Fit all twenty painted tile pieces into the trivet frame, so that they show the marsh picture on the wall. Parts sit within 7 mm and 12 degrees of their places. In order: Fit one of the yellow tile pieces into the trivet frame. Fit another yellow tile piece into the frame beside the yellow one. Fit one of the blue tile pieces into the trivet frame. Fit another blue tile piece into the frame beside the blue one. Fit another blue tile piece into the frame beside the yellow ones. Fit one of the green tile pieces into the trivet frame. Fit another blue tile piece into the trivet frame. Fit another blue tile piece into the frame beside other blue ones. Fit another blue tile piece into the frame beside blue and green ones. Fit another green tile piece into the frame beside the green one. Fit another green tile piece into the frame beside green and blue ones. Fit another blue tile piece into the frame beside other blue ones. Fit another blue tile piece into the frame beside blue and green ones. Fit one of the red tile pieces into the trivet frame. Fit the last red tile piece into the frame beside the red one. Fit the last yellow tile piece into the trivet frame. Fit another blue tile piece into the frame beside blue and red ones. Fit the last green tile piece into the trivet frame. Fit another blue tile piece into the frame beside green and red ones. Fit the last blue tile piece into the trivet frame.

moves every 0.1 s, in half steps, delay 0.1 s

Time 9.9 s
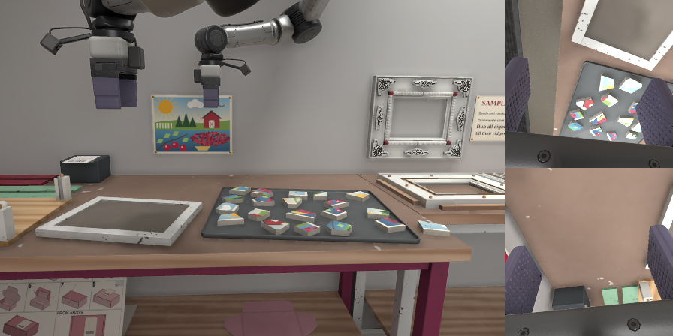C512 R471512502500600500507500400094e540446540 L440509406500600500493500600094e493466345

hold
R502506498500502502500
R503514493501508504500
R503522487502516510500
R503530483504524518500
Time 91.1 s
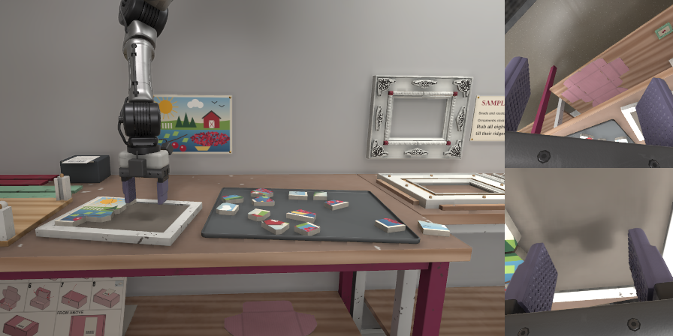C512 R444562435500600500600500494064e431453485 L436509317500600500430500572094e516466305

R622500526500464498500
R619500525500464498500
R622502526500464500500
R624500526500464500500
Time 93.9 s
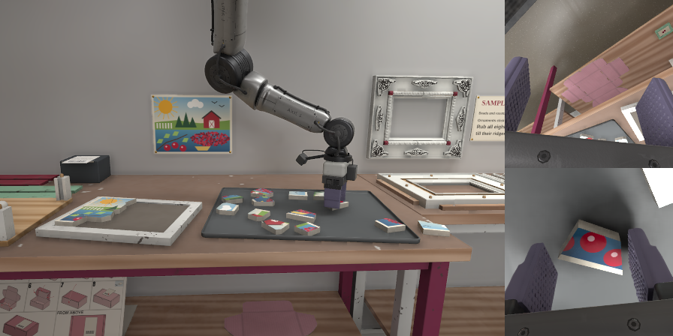C512 R555571460500600500543500590064e485487480 L436509317500600500430500572094e516466305

R500500500500500500487
hold
R500500500
hold
hold
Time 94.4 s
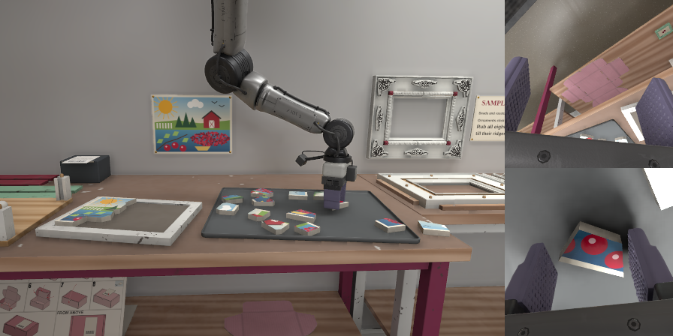C512 R555571459500600500543500590062e485487480 L436509317500600500430500572094e516466305

hold
hold
hold
R500486500
R498472498
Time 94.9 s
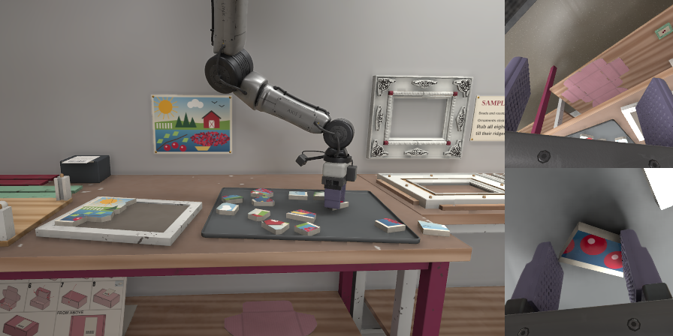C512 R555571459500600500543500590052e485487480 L436509317500600500430500572094e516466305

R483460495500502500500
R461454490500504500500
R429466480500508500500e435482511
R405484473500512500500e421480504
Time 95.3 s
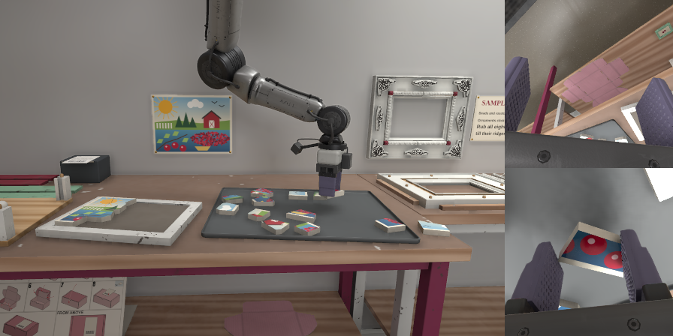C512 R549562458500600500545500589052e480484483 L436509317500600500430500572094e516466305

R387496466500516500500e417474503
R383500467500518500500e419468504
R383502467500516500500e423464501
R383502467500516500500e426464499
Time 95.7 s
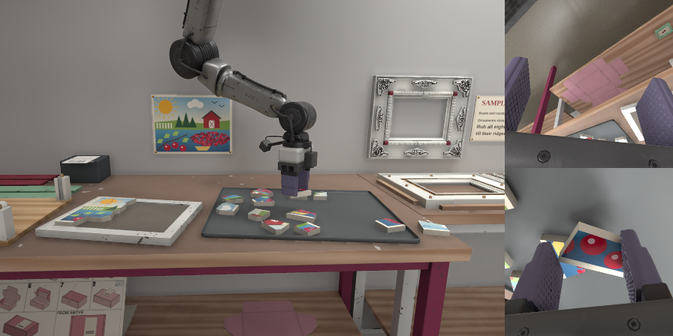C512 R525561451500600500555500583052e462478484 L436509317500600500430500572094e516466305

R383500465500518500500e430462498
R383500467500518500500e436460497
R383500467500518502500e440460496
R383500467500518502500
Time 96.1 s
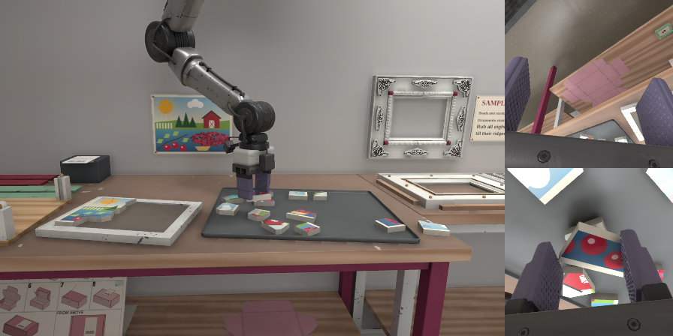C512 R499561443500600500566500575052e447470484 L436509317500600500430500572094e516466305

R385500466500518500500
R383500467498516500500
R383500465498516500500
R383500467500518500500
